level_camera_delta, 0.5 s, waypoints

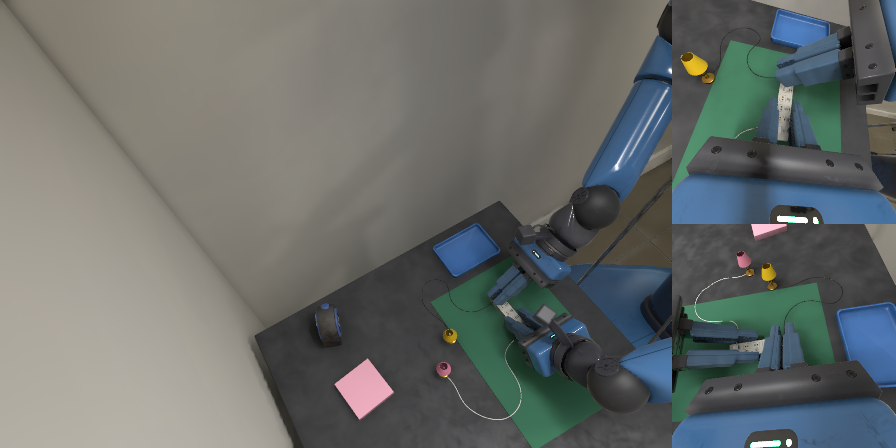R 151 877 379, -67 64 -37, -48 0 88, 7. L 179 888 332, -37 64 68, 88 0 48, 19. Camera 911, -14 83 54, 99 17 0

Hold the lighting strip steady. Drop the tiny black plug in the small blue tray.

R499490500500500500493 L500505500500500500481
